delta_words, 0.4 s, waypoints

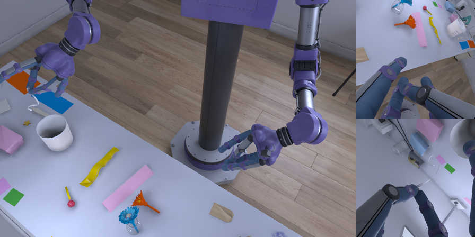R -494 712 684, -73 57 -37, 57 20 -80, 0, tips 0 -7 179, 115 0 177, 1 9 180, -116 0 177. L 158 856 500, -85 53 -4, -53 -85 -3, 0, tips 0 -28 160, 32 -5 190, -1 -36 190, -32 -3 190. Camera 1770, 0 79 61, 100 1 0

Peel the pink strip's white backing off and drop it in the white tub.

Rt500509495i501500500m500485491r500500500 L right 0t500498499i501500500m500503500r500499500
